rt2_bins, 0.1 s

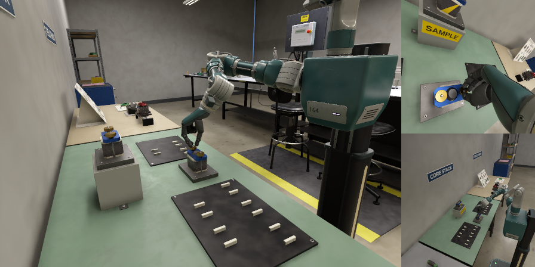R 448 -255 102, -3 0 -100, 76 -64 -2, 7, tips 15 36 125, 24 58 126, 6 57 126, -10 40 66, -21 39 60. Base. Camera 780 460 390, -43 -85 -31, -89 46 -3

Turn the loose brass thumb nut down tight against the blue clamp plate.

0 128 128 128 129 129 165 237 128 128 128 128 128 128 128 128 128 128 128 128 128 128 128 128 128 128
